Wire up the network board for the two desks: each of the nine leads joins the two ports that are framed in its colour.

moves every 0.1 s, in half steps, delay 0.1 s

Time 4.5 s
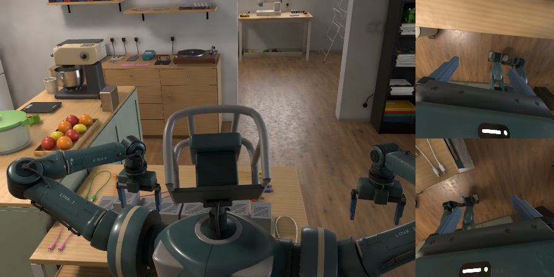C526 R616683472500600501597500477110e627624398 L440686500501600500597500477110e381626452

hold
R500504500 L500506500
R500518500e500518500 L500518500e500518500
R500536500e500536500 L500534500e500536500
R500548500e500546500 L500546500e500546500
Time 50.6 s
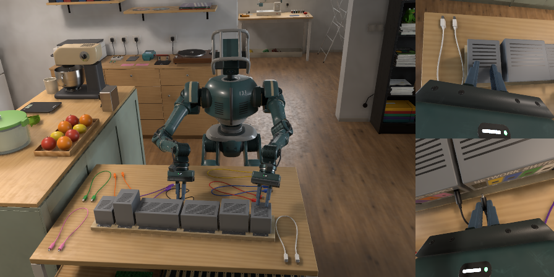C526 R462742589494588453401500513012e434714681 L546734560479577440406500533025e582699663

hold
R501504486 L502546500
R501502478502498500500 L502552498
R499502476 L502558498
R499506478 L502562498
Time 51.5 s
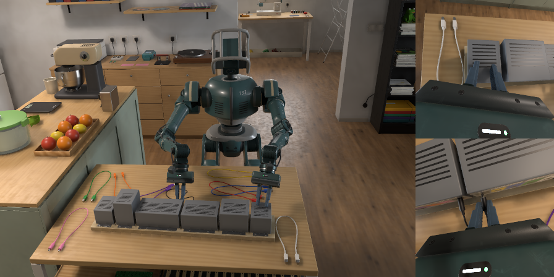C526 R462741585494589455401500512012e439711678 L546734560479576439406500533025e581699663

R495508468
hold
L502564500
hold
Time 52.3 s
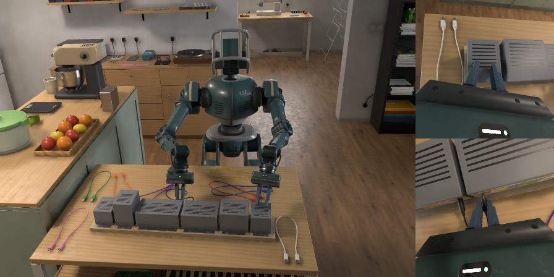C526 R462741584495589454401500511012e438711677 L546734559479576439406500533025e582700663

hold
R500510492
R499510484
R499508478
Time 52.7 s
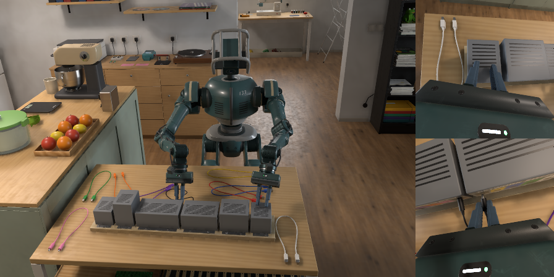C526 R462742584496589454401501511012e438711678 L546734559479576439406500533025e582700663

R497506474
R495506468
R492506462
R492506462
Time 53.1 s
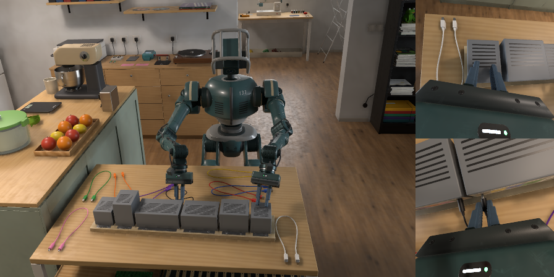C526 R462742583496590458401500511012e441709676 L546734559478576438406500533025e582700663

hold
hold
hold
hold
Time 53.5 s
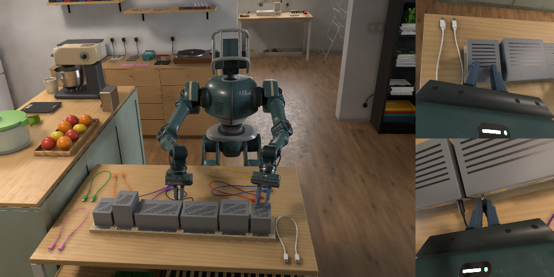C526 R461742582496590457401500511012e441709675 L546734559479576438406500533025e582700663

R497502476
R497502478
R497502480
R499502486
R500504496
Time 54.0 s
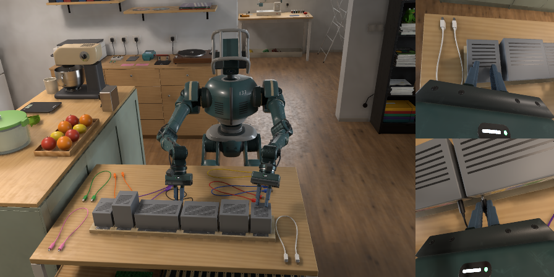C526 R461742582496590456401500511012e441709676 L546734559479576438406500533025e582700663

R500504506498500500500
R500508512508500500500
R502510512516498499500
R502510506524498499500
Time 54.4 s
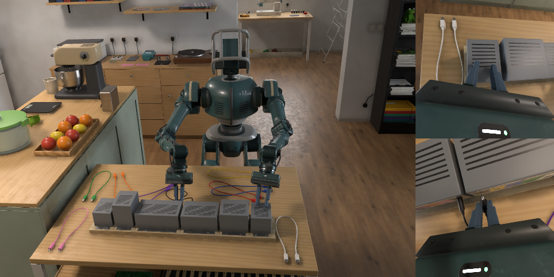C526 R461742584496590457401500511012e440710676 L546734559479576439406500533025e582700663

R502510502526498497500
R502508500520498497500
R502508498514498499500
hold
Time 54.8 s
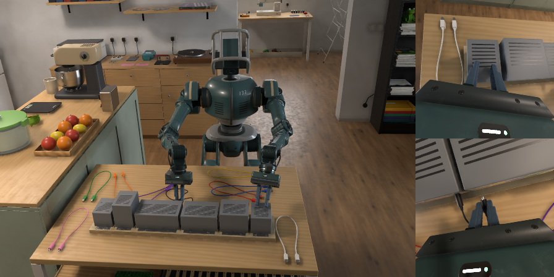C526 R462742586498596471400500510012e445705673 L546734559479576439406500533025e582700663

hold
hold
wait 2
R498510492
hold
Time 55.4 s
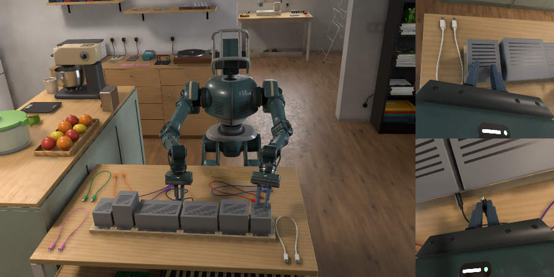C526 R462742586497596473400500509012e445704672 L546734559479576439406500533025e582700663

hold
R502508494
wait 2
R499508488502500498500
R499506482
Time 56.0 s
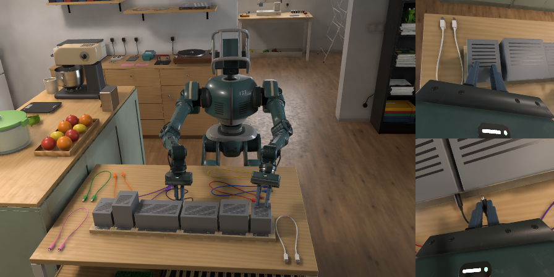C526 R462742586497596473400500509012e446704672 L546734559479576439406500533025e582700663

R499506478
R499506478502500500500
R497508478
R499508476
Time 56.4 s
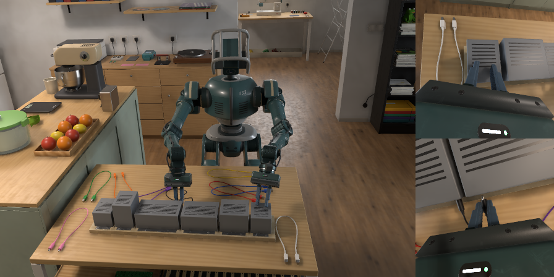C526 R461742583498596473400501509012e450700670 L546734559479576439406500533025e582700663

R499508476
R501506474
R501506476
hold
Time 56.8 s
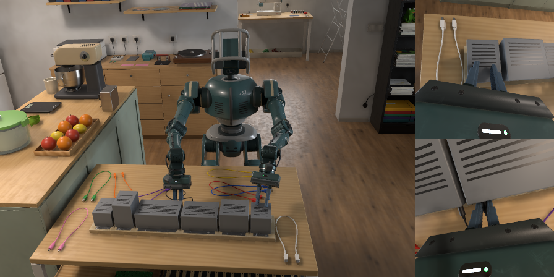C526 R460742580498597475400500510012e457694668 L546734559479576438406500533025e582700663

hold
R499508488
R500508494496500500510
hold
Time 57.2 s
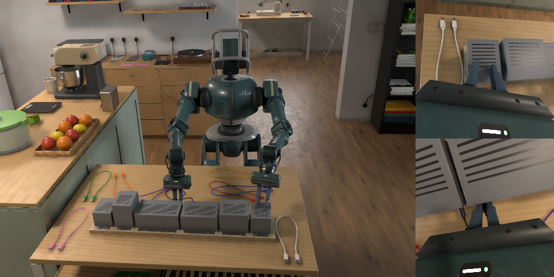C526 R460742580498597474400500509012e455696668 L546734559479576438406500533025e582700663

R500510496
hold
R498508494
R500498496 L506558500
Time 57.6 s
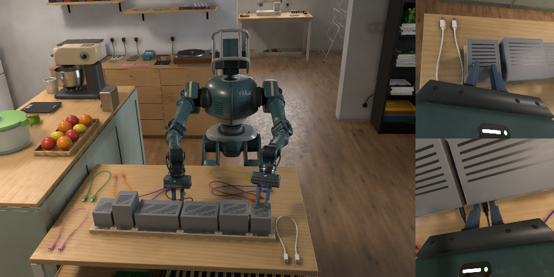C526 R461742580498596473400500510022e453697669 L546734559479576439406500533025e582700663

R502486498502500500503 L506548502
R500468504 L506530504
R500448508 L508510508
R501436512 L513486517508502496500
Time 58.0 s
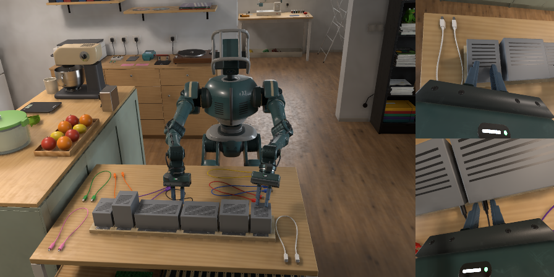C526 R460737581498596474400500510025e450696669 L546734559479577440406500533025e582700663

R503436514 L519466529508508492500
R501452512 L528464549507518486500e556502504
R500472508 L541482570511526480500
R502488504 L558504594517536471500
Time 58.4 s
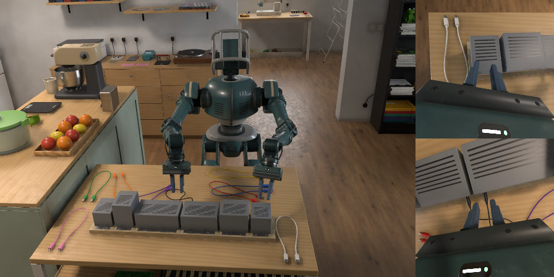C526 R461725583498596474400500510025e448694669 L550727567481582446409506541025e593701664

L567514609521544467500
L571520619521548465500
L573522619523550467500
L575522621525552471500
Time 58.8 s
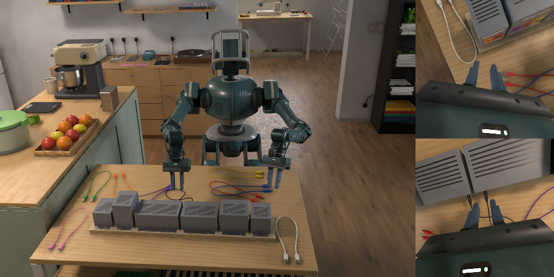C526 R461724584498596474400500510025e448693669 L564729590486592463429517569025e612706671

L573522621525554473500
L573520621527554475500e578494547
L573518619527554479500e582474551
L567516607525548483500e576466551
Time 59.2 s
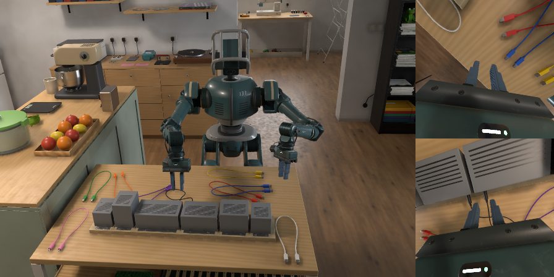C526 R461724584498596474400500510025e448694669 L580733615494598483464513592025e629704681

L556514590523540487500e560468544
L539510562518528491500e537478530
L524506539512518495500e523484519
L511502520506510498500e512488509
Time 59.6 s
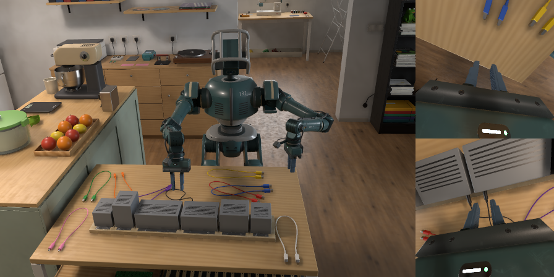C526 R461724584498596474400500510025e448693669 L590735632499600498490502599025e638699688

Le504498504
L500500500500500500500
hold
hold
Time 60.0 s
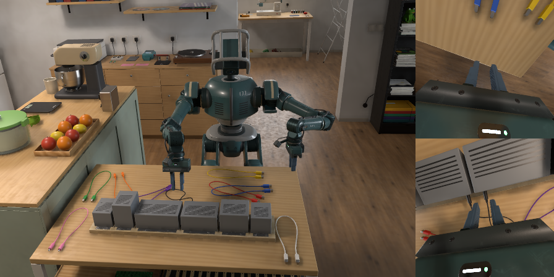C526 R461724584498596474400500510025e448693669 L591735633500600499493501600025e639699688

hold
R500498500
R500496504
R500494506
hold
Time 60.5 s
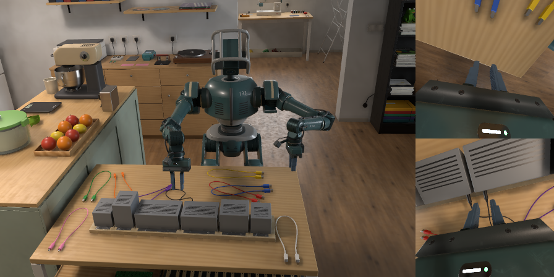C526 R461724584498596474400500510025e447694669 L591735633500600499493501600025e639699688

hold
hold
B502497499
B506491497
B512482494
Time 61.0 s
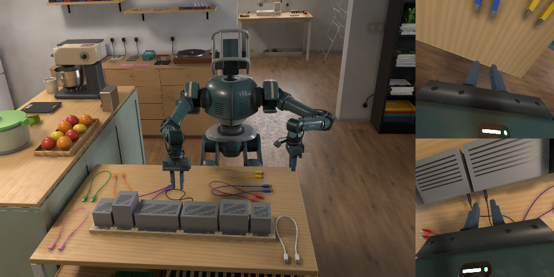C526 R460723584497596474401500510025e445694669 L590735633500600499493501600025e637699687

B516475491
B518471490
B518472490
B516476492
